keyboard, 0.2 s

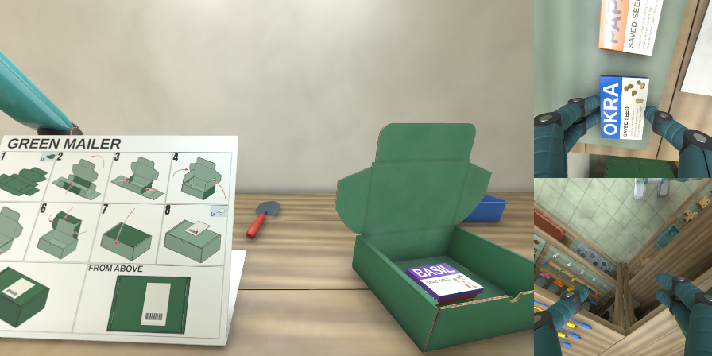R 354 110 -132, 12 99 12, -68 0 73, 84, tips 0 -52 145, 12 49 147, -12 49 147. L -496 251 452, -1 100 0, 6 0 -100, 53, tips 0 35 146, 12 -35 147, -12 -35 147. Base. Head 46 16. Camera 280, 0 27 96, 100 0 0

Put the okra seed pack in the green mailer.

R> x1 L> x17 thumb 0 -13 -3 index 0 7 -1 middle 0 11 -2
